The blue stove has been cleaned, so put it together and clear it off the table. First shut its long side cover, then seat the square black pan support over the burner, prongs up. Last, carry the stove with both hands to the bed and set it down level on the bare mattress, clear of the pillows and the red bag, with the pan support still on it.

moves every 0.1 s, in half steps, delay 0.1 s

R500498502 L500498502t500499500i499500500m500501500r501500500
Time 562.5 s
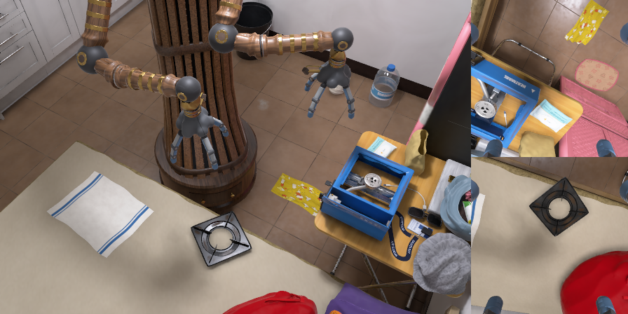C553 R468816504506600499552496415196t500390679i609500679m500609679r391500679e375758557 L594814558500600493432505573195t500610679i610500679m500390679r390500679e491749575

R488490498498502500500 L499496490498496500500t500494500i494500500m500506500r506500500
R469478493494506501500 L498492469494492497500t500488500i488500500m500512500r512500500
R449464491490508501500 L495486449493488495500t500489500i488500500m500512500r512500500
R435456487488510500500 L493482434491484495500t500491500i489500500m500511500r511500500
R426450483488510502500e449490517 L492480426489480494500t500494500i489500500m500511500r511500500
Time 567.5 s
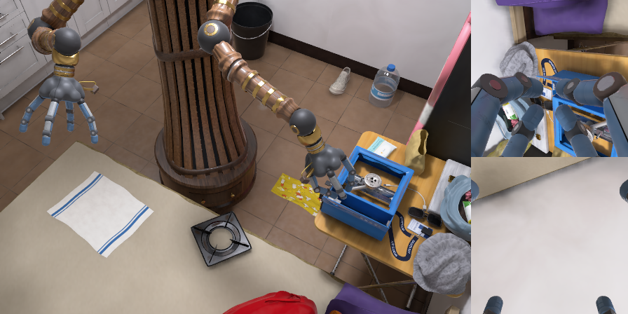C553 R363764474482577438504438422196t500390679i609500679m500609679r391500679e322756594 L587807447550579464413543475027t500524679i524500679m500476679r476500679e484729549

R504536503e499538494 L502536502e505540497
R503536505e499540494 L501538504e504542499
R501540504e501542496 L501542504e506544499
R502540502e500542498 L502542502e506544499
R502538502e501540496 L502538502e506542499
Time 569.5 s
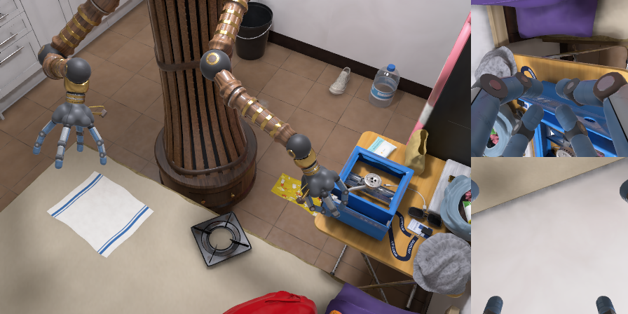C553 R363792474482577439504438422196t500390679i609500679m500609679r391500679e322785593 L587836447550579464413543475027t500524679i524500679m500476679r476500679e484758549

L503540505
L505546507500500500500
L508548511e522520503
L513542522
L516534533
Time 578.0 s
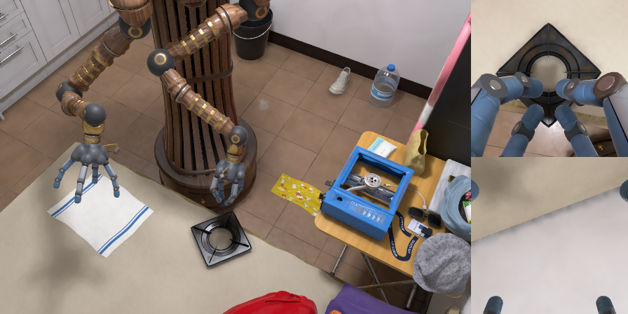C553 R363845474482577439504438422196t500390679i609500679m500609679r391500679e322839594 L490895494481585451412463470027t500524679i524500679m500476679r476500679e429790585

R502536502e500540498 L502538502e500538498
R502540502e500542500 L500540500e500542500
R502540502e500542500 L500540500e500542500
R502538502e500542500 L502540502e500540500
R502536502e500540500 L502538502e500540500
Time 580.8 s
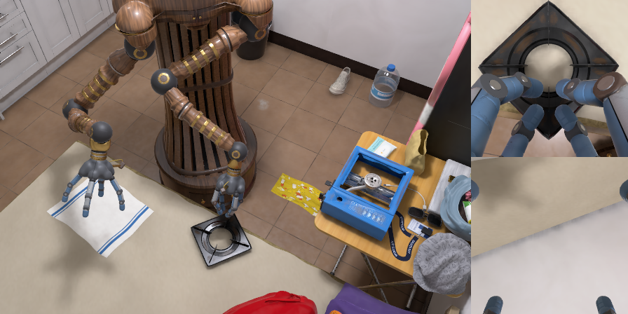C553 R363867475482577439504438422196t500390679i609500679m500609679r391500679e322861593 L490917494481585451412463470027t500524679i524500679m500476679r476500679e429812585

L500530500
L502542501
L502546501
L500552500498498499500
L500554500
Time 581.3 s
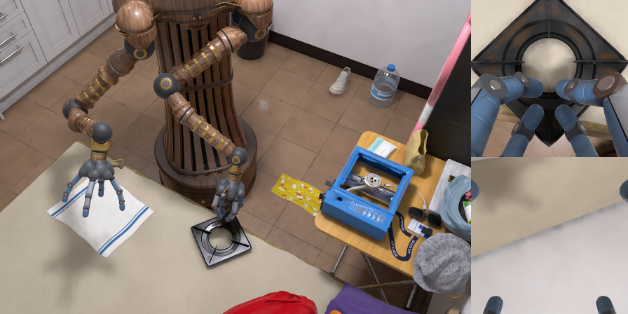C553 R363867475482577439504438422196t500390679i609500679m500609679r391500679e322861593 L490927494481585451412463470027t500524679i524500679m500476679r476500679e431818585

L502550501
L502546501
L502540501
L502532501
L502524501
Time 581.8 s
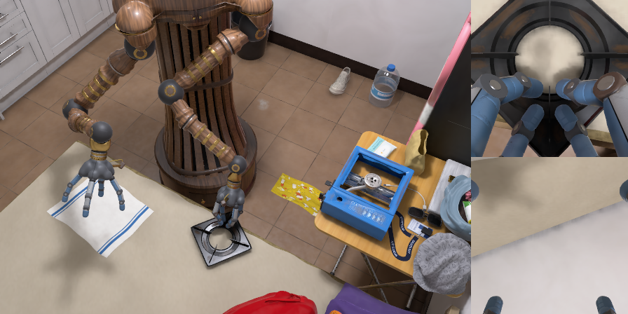C553 R363867475482577439504438422196t500390679i609500679m500609679r391500679e322861593 L490941493481585451412463469027t500524679i524500679m500476679r476500679e435828585

L499518502
L501512503
L499506502
L499504502
Lm499498501
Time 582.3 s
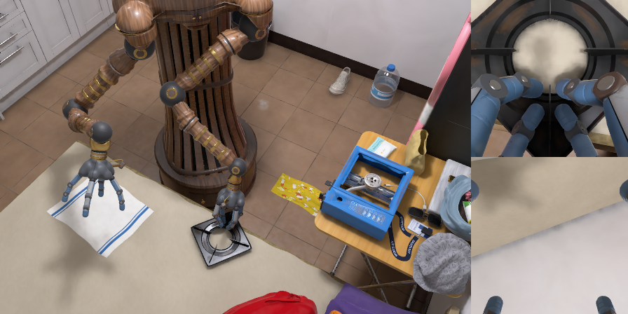C553 R363867475482577439504438422196t500390679i609500679m500609679r391500679e322861593 L490944494482585450412463469026t500524679i524500679m501478678r478501678e435830585

Lt500497500i497500500m499501501r500499501
R502498501 Lt500495500i495500500m499503501r502499501
L499502502499500502500t500495500m499503501r503499501
Lt500495500i495500500m499504500r503499501
Lt500495500i495500500m499505500r503499501
Lt500495500i495500500r504499500
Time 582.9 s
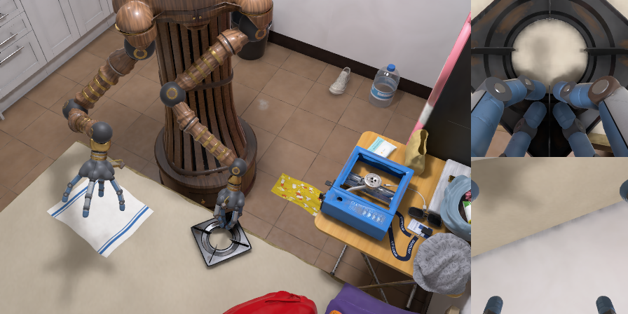C553 R363867474482577439504438422196t500390679i609500679m500609679r391500679e322861592 L490945494481585450413462469017t500518679i519500679m501482679r482501678e436830585

Lt500495500i495500500m500505500r504500500
Lt500495500i494500500m500505500r505500500
Lt500500499i497500500m500500499r505500500
Lt500501499i500500499m499499499r505500500
Lt500494497i491501495m499509496r507500496
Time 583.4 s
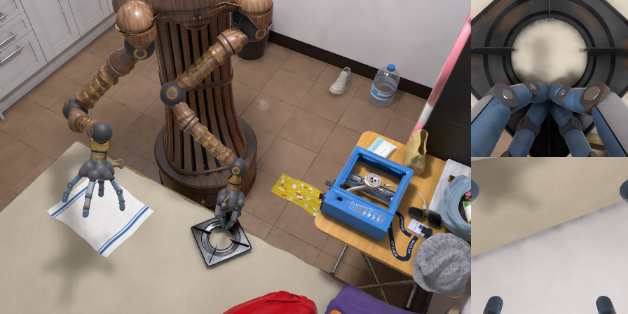C553 R363867474482577439504438422196t500390679i609500679m500609679r391500679e322861592 L490945494481585450413462469008t500513680i514499680m501486680r486500679e436830585

Lt500485492i479501487m499521488r517499488
Lt500478487i469501479m499531480r528499479
L502498501t500478485i468501477m499532477r530499477
Lt500479486i469501478m499531478r529499479
L502500501
L502502501
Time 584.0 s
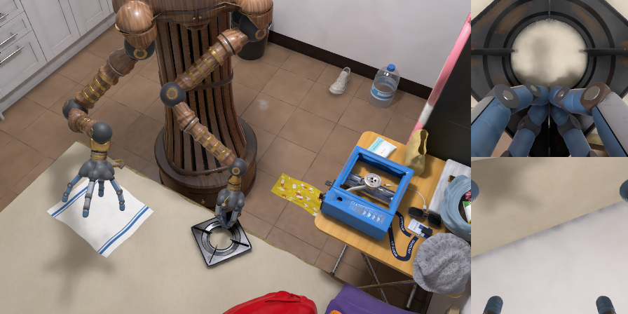C553 R363867474482577439504438422196t500390679i609500679m500609679r391500679e322861593 L490945493481585450413462469002t500511678i511499678m501489678r490501677e436830585

L501502503r528499479
L499504502
hold
L501504503
hold
L501504503
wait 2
L501496503i470502479
L501486503
L499470502
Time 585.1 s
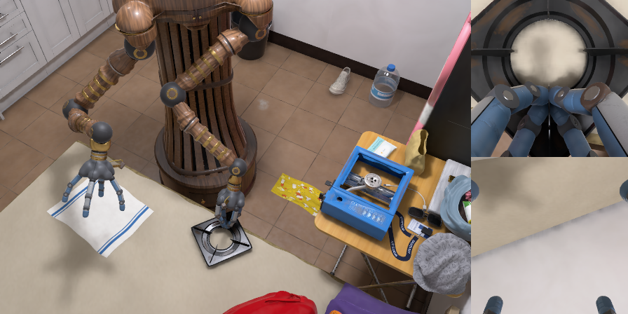C553 R363867474482577439504438422196t500390679i609500679m500609679r391500679e322861592 L490945493481585450413462469002t500511678i511499678m501489678r490501677e436830585

L499456502
L502446501
L502440501e487458493
L502446501
L502460501
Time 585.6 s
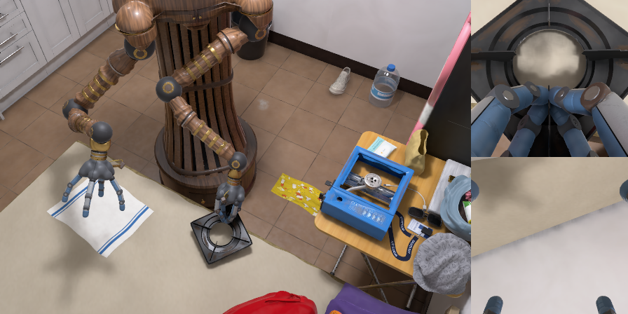C553 R363867474482577439504438422196t500390679i609500679m500609679r391500679e322861593 L490932494481585450413463469002t500511678i511499678m501489678r490501677e433823585

L500478500
hold
hold
hold
R506496502 L509482503497500501500
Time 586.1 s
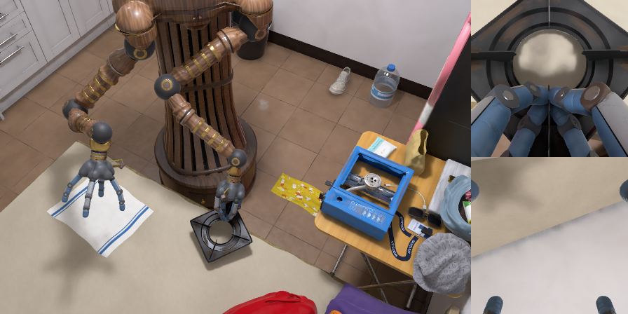C553 R363867474482577439504438422196t500390679i609500679m500609679r391500679e322861593 L490929493481585451413463469002t500511678i511499678m501489678r490501677e431819585

R510496501498498499500 L520468505496498501500
R517496500497494501500 L525456507496496501500
R523496500497492501500 L531448509496496501500
R530496498497492501500 L538436507495496502500
R535496498497492501500 L542426507495496502500
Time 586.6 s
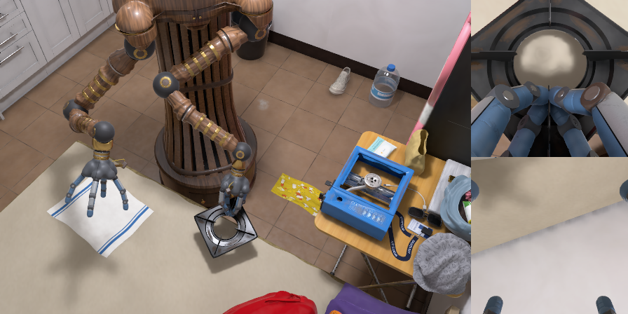C553 R367867474484576437508437423196t500390679i609500679m500609679r391500679e322861592 L496918495482584448413462468002t500511678i511499678m501489678r490501677e431815584

R542494496497488501500 L546422508493496502500
R548494496497486501500e502496484 L548418509493494502500
R554494496496486501500e502496482 L551418512494494500500i471503479m497530478r528499479
R561492494495484502500 L552418510494494500500
R566492494495480502500 L554422511493494502500e515460471
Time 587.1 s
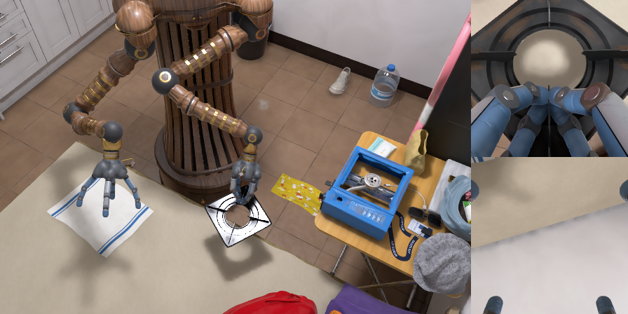C553 R381866472491574433517435426196t500390679i609500679m500609679r391500679e324861588 L509896497484581443415459466002t500511678i511499678m501489678r490501677e431806580

R572492494493478502500 L558424510493494502500e520464467
R579490492493478502500 L562426511493494502500e525470464
R584490490493476502500 L566428513495492502500
R591490490493474502500 L568432512495492502500
R597490490493472502500e515494457 L570436512494492500500
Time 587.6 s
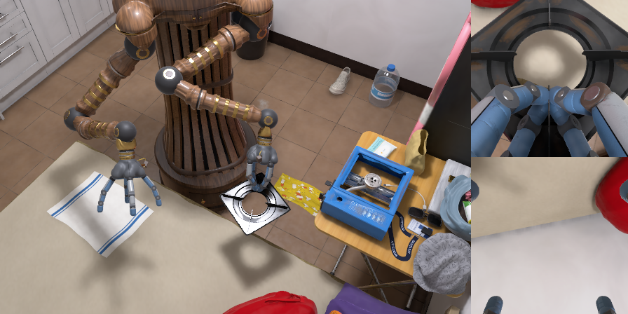C553 R402864469504570428534432435196t500390679i609500679m500609679r391500679e327860579 L526876499487578438418456462002t500511678i511499678m501489678r490501677e437797571

R602488488493472502500e518490451 L574440514494492500500
R602488488490470503500e522490450 L576442514493492502500
R604490488490470503500e522490450 L579446516493490502500
R606490489491470501500e525488447 L581450516494490500500
R604488488491470501500 L584454515494490500500
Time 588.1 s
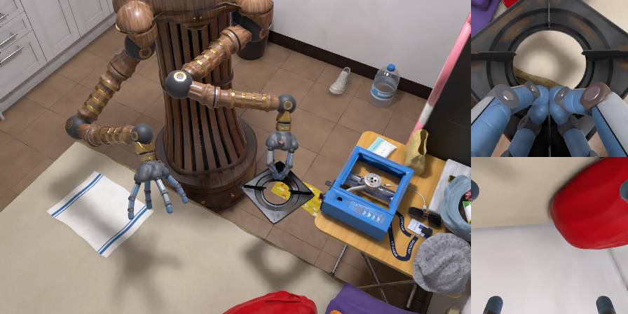C553 R431861465522565427552429452196t500390679i609500679m500609679r391500679e332858565 L546861503492575434422454458002t500511678i511499678m501489678r490501677e449791559

R604488488491470501500 L586458516494490500500
R605488486491470501500 L588464516496490501500t501479487i471504480m497530479r529498478
R605488486490470503500e534476442 L588468515496490501500e571488455
R605488486492470504500e532472441 L590474515496490501500e574488459
R604488488493470502500e537472443 L591478518496488499500e577494462
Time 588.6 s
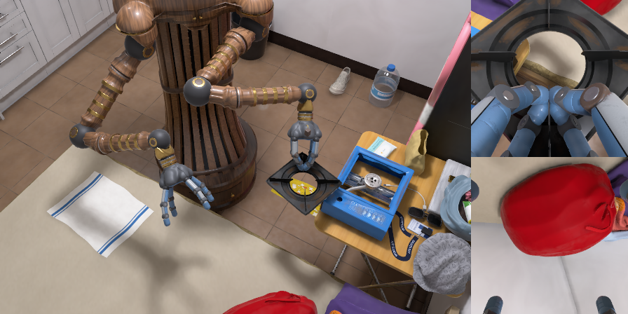C553 R461859461540561431564428474196t500390679i609500679m500609679r391500679e342853549 L570851506499572431426453452002t500511678i511499679m501489678r490501677e467787546

R605488486491468501500e541472445 L594484517496488499500e579500464
R603488486491470501500e545472446 L594488517498490499500e582502468
R600488487491470501500e546470448 L594494517499490502500e585504471
R600488489491470501500e548466449 L593498518497488501500e583506476
R594488487493474502500e549466452 L593504518498488499500e580508480
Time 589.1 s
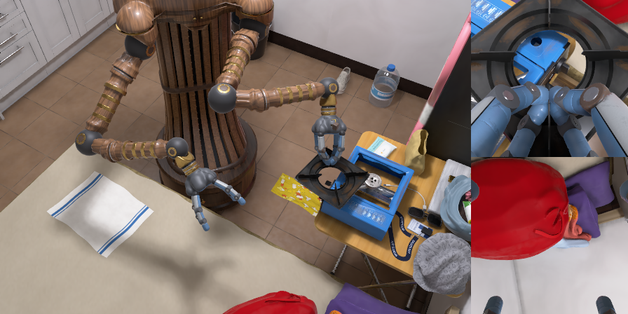C553 R490856457557557441570429499196t500390679i609500679m500609679r391500679e354844533 L596848510505572431432452445002t500511678i511499679m501489678r490501677e490787537

R588490487493476502500e550466454 L592506516500488500500e580508484
R581490488493476502500 L592508516500488500500t501479486e579510488
R574490490493478502500 L589508517500490500500e578510490
R567490490494480500500 L581506516500490500500e570508493
R560492492496482501500 L572506513501490498500e560508498
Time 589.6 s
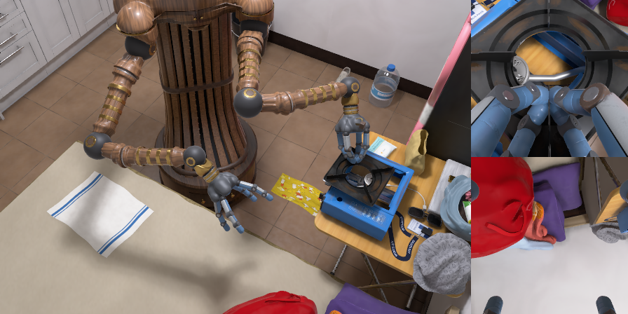C553 R514854454568556452570431518196t500390679i609500679m500609679r391500679e367834520 L622851514512573433438452438002t500511678i511499679m501489678r490501677e513788533

R552492491496484501500 L560504511501492498500
R547492493496486501500 L547502511498494499500t501479486i471505480
R543494494496488501500 L535500508498496499500t501479486
R536494496496490501500 L523500506499496497500t501479486m496529479
R518496498498494499500 L511498504t501479486
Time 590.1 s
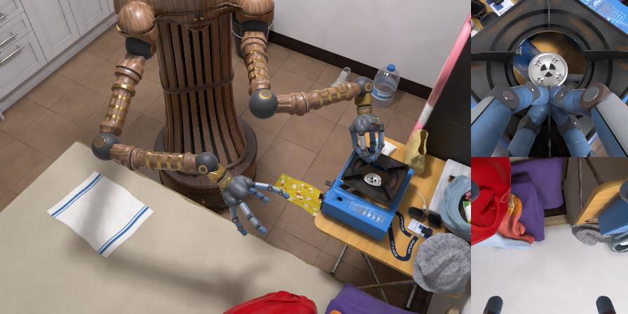C553 R528853452573555460567433531196t500390679i609500679m500609679r391500679e377828514 L636853516515573434442453434002t500511678i511499679m501489678r490501677e526790532

Lt501479486r530498477
Lt501479486i472505480
R499498504 Lt501479486
Lt501479486
Lt501479486
R497498501 L497496501t502479486
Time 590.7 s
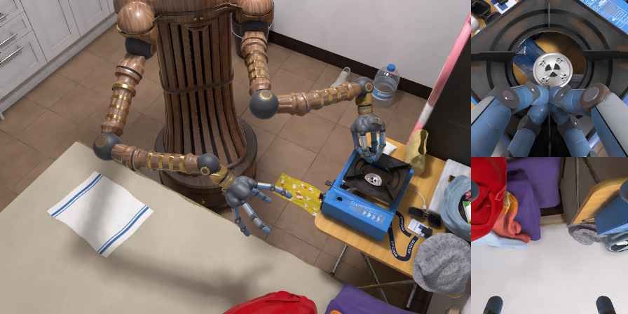C553 R529852452574554461567433532196t500390679i609500679m500609679r391500679e379827513 L637853516517573434442453434002t500511678i511499679m501489678r490501677e527790532

R495498502 Lt502479486
Lt502479486
Lt502479486
Lt502479486
Lt502479486
L497500501500500500500t502479486
L496508501t502479486
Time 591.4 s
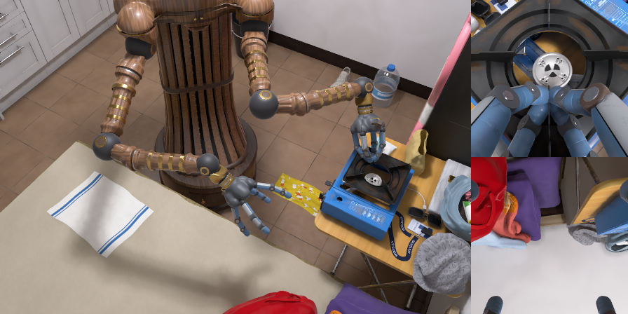C553 R529852452574554461567433532196t500390679i609500679m500609679r391500679e379827513 L637853516517573434442453434002t500511678i511499679m501489678r490501677e527790532

L496516501500500500500t502479486
L496520501t502479486
L496520501500500500500t502479486
L497520501t502479486
L499520502t502479486i472506481
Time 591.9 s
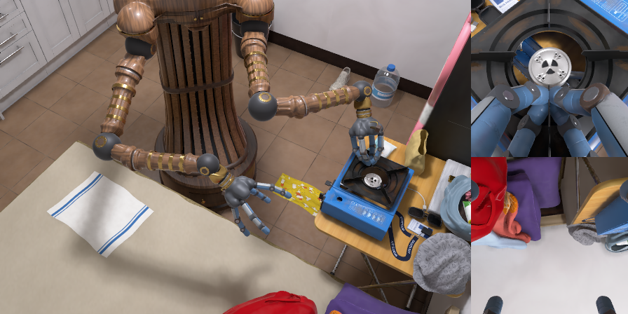C553 R529852452574554461567433532196t500390679i609500679m500609679r391500679e379827513 L636858516516574435442454433002t500511678i511499679m501489678r490501677e526793532

L499518504t502479486
L499514504t502479486
L499510502t502479485
L499508502t502479485
L499506502t502478486r527499480
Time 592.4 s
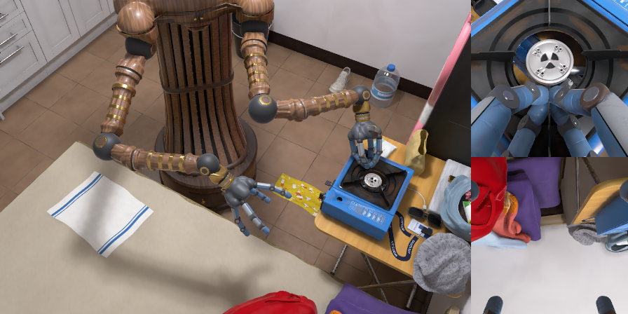C553 R529852452574554461567433532196t500390679i609500679m500609679r391500679e379827513 L636863516516574435442454433002t500511678i511499679m501489678r490501677e526797533

Lt502479486
L497504501t502478486m495528480
Lt502478485
Lt502478485
Lt502478485r528498479
L499498502498500499500t502478485
Lt502478485
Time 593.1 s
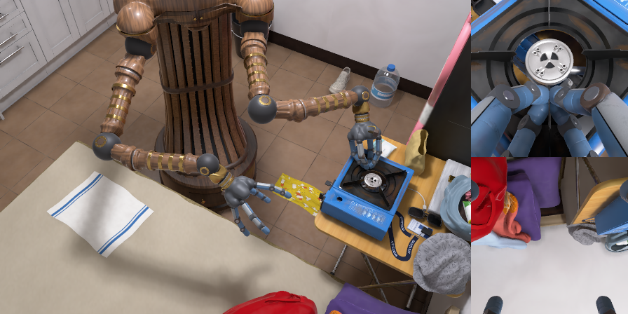C553 R529852452574554461567433532196t500390679i609500679m500609679r391500679e379827513 L636863516516574435442454433002t500511678i511499679m501489678r490501677e526797533

R499498502 Lt502478485
Lt502478485
L499496502t502478485
Lt502478485
Lt502478485
Lt500479485i473506481m495527480
Lm494527480r527497479
L499498502t500490493i487504491m496514491r514498490
Lt500502500i501502500m498499500r498498500
Lt500503500i503502500m498497500r497498500
Lt500503500i503502500m498497500r496498500
Lt500502500i503502500m498497500r497498500
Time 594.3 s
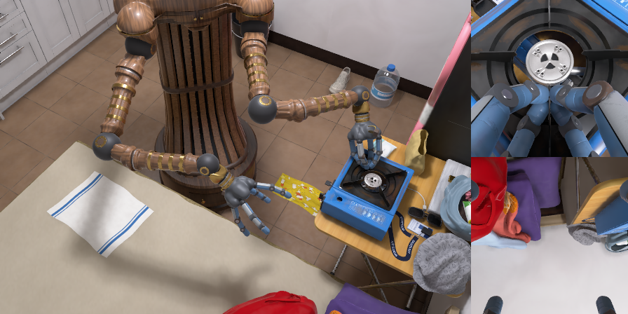C553 R529852452574554461567433532196t500390679i609500679m500609679r391500679e379827513 L636863516517573434442454433007t500514679i513499679m501487678r488502677e526797533

Lt500503500i503501500m499497500r496498501
Lt500503500i503500500m500496500r495498501
Lt500502500
L499502502500500500500t500503500i504500500m500493501r492498502
L499504502502500501500i503500500m500493502r491498503
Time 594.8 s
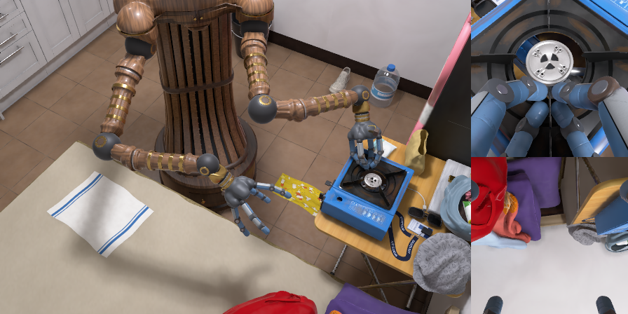C553 R529852452574554461567433532196t500390679i609500679m500609679r391500679e379827513 L636863516517573434442454433013t500518678i518501679m500485677r486501676e526797533

Lt500503500i503500500m500491502r489498503
L499500502501500503500m499491503r488498504
L499494502m499491503r488498504
L499488502m499493503r489498504
L499476502r492498503
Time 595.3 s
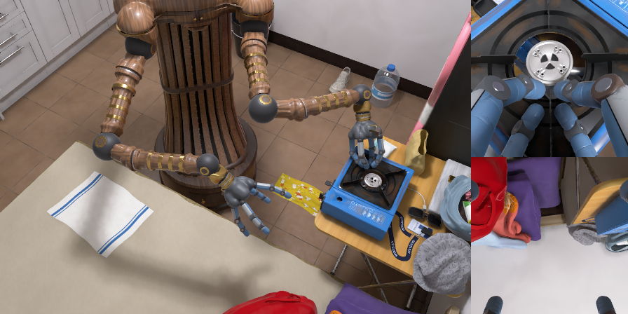C553 R529853452574554461567433532196t500390679i609500679m500609679r391500679e379827513 L636861516515575435442454433026t500521678i521501679m500475679r475500679e526796532

L501460503m500502500r497499502
L504454508m500504499r505500499
L506456513m500505499r507501498
L509464516r507501498
L508472518
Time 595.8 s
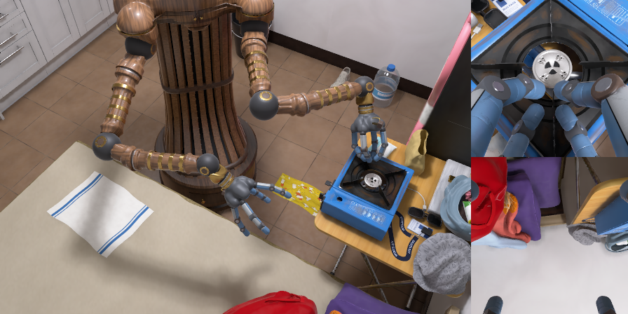C553 R529852452574554461567433532196t500390679i609500679m500609679r391500679e379827513 L637851518516575435442454433023t500521678i521501679m500478679r476500680e527792532

L506482513
hold
hold
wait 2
Rt500507503i496500502m500496502r504500502
Rt500540512i482501507m500482507r518501507
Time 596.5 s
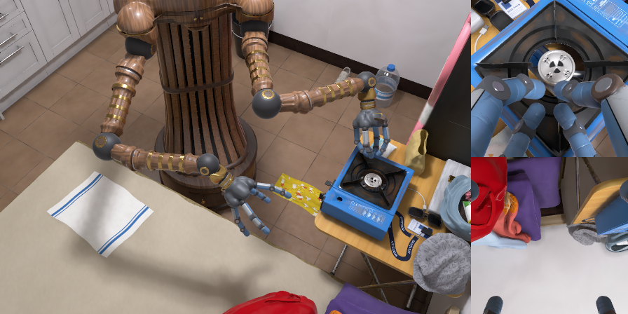C553 R529852452574554461567433532196t500390679i609500679m500609679r391500679e379827513 L638849519515575435442454433022t500521678i521501679m500479679r479500679e529790532

Rt500580509i456503512m499456512r544502512
Rt500608491i433505510m499433510r567503510
Rt500602469i444504505m499443505r557503505
Rt500564470i466503500m500466501r534502501
Rt500528482i487501499m500488499
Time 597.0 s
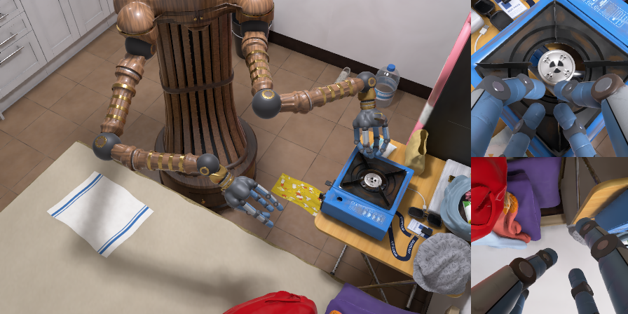C553 R529852452574554461567433532002t500521666i543505691m499543691r457503691e379827513 L638849519515575435442454433022t500521678i521501679m500479679r479500679e529790532

Rt500509492i489500498m500489498r511500498
Ri491500499r509500498
Rm500495499 Lt500497500i500499501m500500501r500500501
Rm500497499 Lt500483498i499498502m499497504r500499502
Rt500501499m500497500 Lt500469493i507496508m499498505r493498508
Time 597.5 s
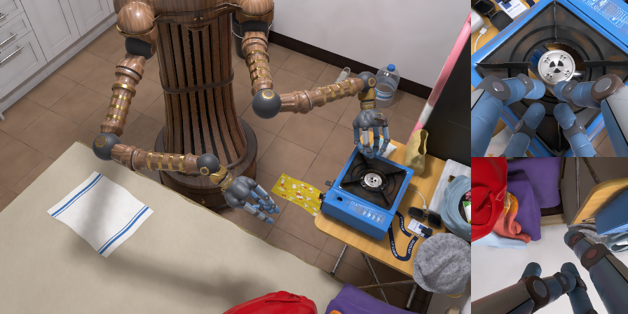C553 R529852452574554461567433532000t500528660i533505690m499536690r467504690e379827513 L638849519515575435442454433021t500520678i521500679m500479680r479500679e529790532

Lt500460486i506496508m499489509r491497508
Lt500466483i510496508m499495506r490497508
Rt500501499 Li504498503m500499503r496498503
Rm500497499 Li503499501m500499501r499499501
Rt500501499 Lt500494495r501500500
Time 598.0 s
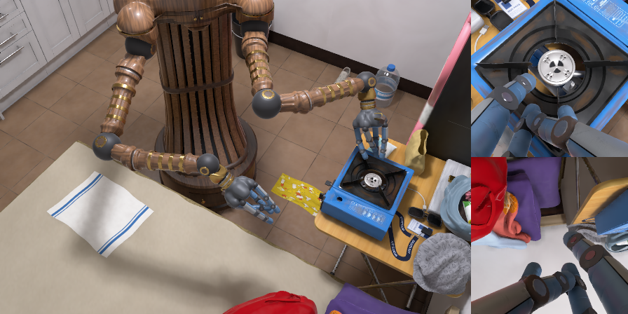C553 R529852452574554461567433532000t500527661i532505690m499538691r467504690e379827513 L638849519515575435442454433000t500476664i531495689m499469689r468497690e529790532

Rt500501499
R510500501500498500500m500496499 L504498508498502499500
R532504499500494500500t500501499m500495499 L513498517496504499500t500497497e523496500
R552508497500490500500m500496499 L523498525496506499500t500496497m500502500
R566512498500486500500 L527498531496508499500
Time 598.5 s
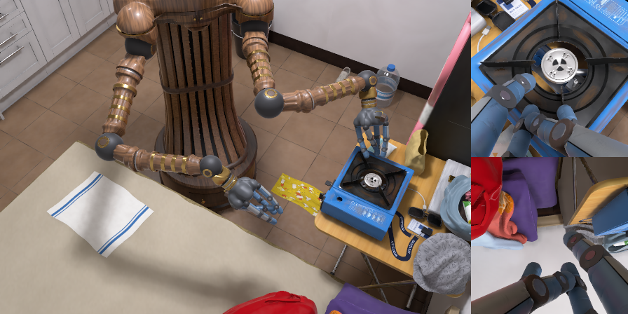C553 R534853452575555463566432534000t500527661i532505690m499536690r467504690e381826512 L640848522515573434441453435000t500474662i532495689m499466690r468497690e532789533

R575514497500484500500 L533500537494508498500t500497498
R584514496500482500500e581482487 L535500540494508498500t500496496
R589516496498482499500m500498500e591480488 L536500541494510498500m500503499e567496513
R591518496498484499500 L536498541494510498500t500496496e572478517
R589518494500486500500 L536500543494510498500t500497497e575464522
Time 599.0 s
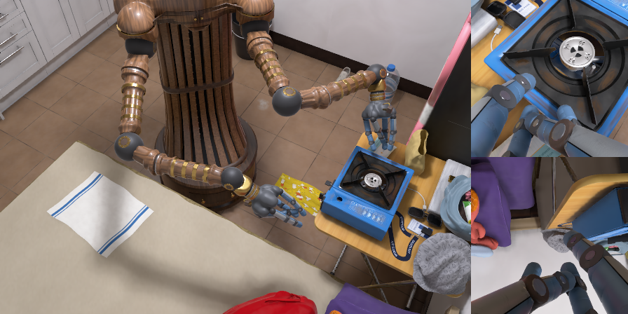C553 R557858451580555476559433544000t500527661i532505690m499536690r468504690e401821508 L650849531510570429435451442000t500474662i532495689m499465690r468497690e548790535

R588516491500488500500t500503497m500496499 L535502540494510498500t500499499e575460527
R588522491500490500500 L533510537494508498500t500499499e567472526
R589520489498494499500 L530518534494508498500t500499499e563478527
R582522491498496499500t500501499 L520532526496506499500t500499499e554492526
R572522490m500497499 L510542512498504499500e528516512
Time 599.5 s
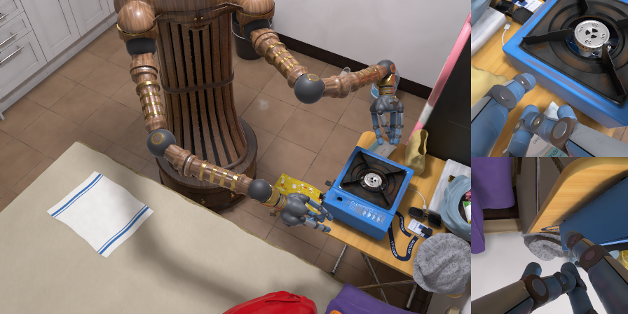C553 R582864448582555485555433550000t500528660i532505690m499536690r468504690e431820512 L659853541505566425429449451000t500475662i532495689m499465690r468497690e567780542

R559518489 L500540500e513528505
R548514492m500498499 L494536498e501526498
R536512494m500499500 L494530500e500522500
R527508497e569492538 L496522499
R515506501m500501500 L496512499
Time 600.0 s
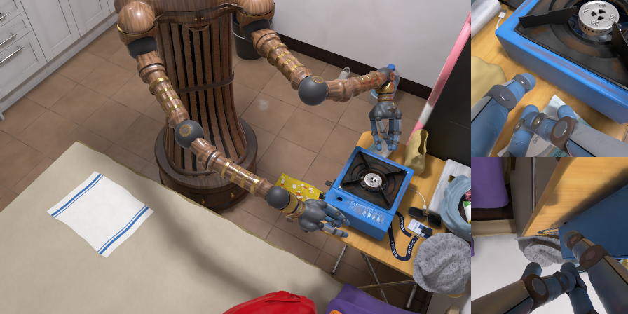C553 R597870445582555485554433550000t500528660i532505690m499536690r468504690e456819521 L660864541504565424429449452000t500475663i532495689m499466690r468497690e572785544

Rm500499500
Rt500502498 L497500503
R495496502
Rm500497500
Rt500502499
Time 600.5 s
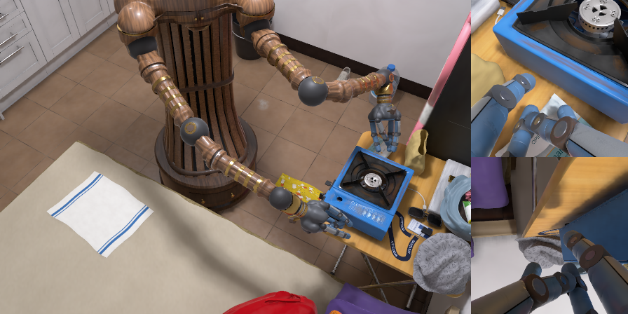C553 R599870445582555485554433550000t500528660i532505690m499538691r468504690e462818524 L660865541505565425429449452000t500475663i532495689m499466690r468497690e572785544

Rm500495499
Rt500501499
R492494506t500501499m500495499 L497496501
R490494505
R492494506t500501498m500496499
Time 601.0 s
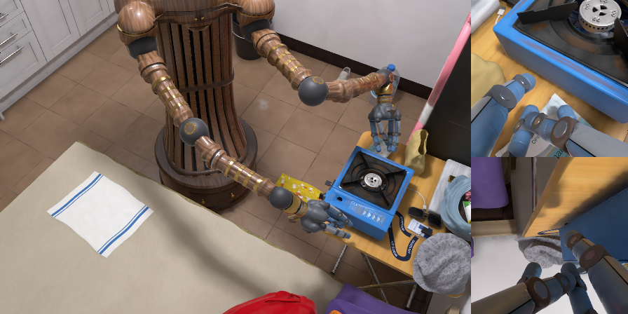C553 R598870445582555484555433550000t500528660i532505690m499537691r468504690e461818523 L660865541505565425429449452000t500475663i532495689m499466690r468497690e572785544

L497496501
hold
hold
R494500504t500502498m500498499 L497502501
R494512504e513514507 L497514501e500524500
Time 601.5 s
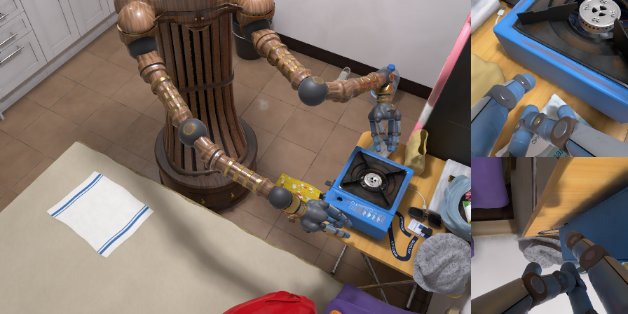C553 R598870445582555484555433550000t500527660i532505690m499535690r468504690e460818523 L660865541505565425429449452000t500475663i532495689m499466690r468497690e572785544

R497524503e513528507 L497526501e500536500
R497528503m500501500e513530507 L498526499e500536500
R497514503m500502501e510518508 L498514499
Rt500497503
hold
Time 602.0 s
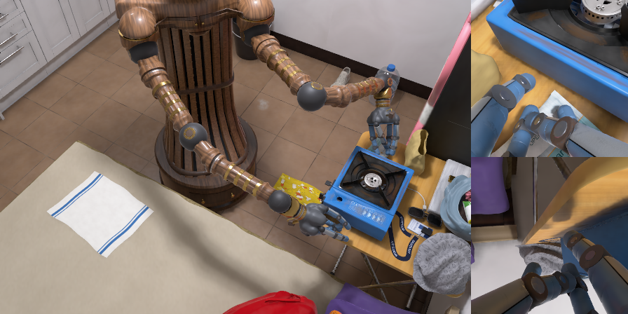C553 R598876445582555484555433550000t500528659i532505690m499538690r468504690e460824523 L660871541504566425429449452000t500475663i532495689m499466690r468497690e571792544

Rm500497500
Rt500504497m500494499
hold
R499498508t500502499 L497500497
R503502516t500502499 L491502490
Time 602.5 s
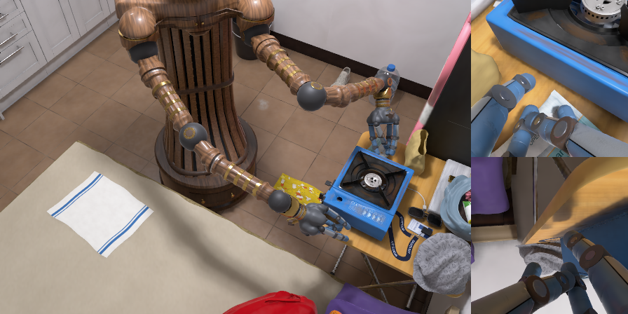C553 R598876445582555484555433550000t500527661i532505690m499536691r468504690e460824523 L660870541505565425429449452000t500475663i532495689m499466690r468497690e571792544

R508506524501500498500t500503497 L486506485
R511506527t500502498 L484508479
R510506527t500502498 L486508480
R508506524t500502498 L487506483
R507504522m500497499 L486504485
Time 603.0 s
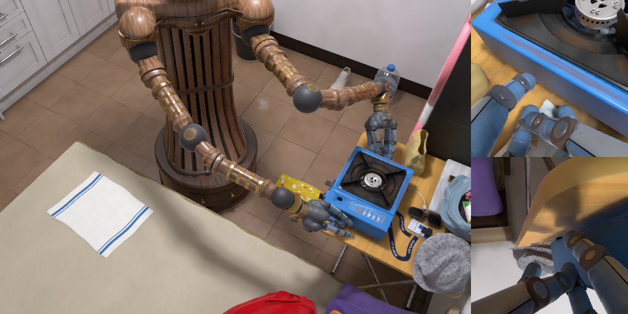C553 R601878450582555485554432550000t500527661i532505690m499536690r468504690e459826523 L657873536504566425429449452000t500475663i532495689m499466690r468497690e567793542

R508498524 L485500482
R508496524t500501499 L485498482
R510496527i501501500 L483498477i498501500
R515496531t500500499m503499500 L482500472497502501500i498504500
R516496531t500500499i504505500m505500500 L482500472i498506500r499506501
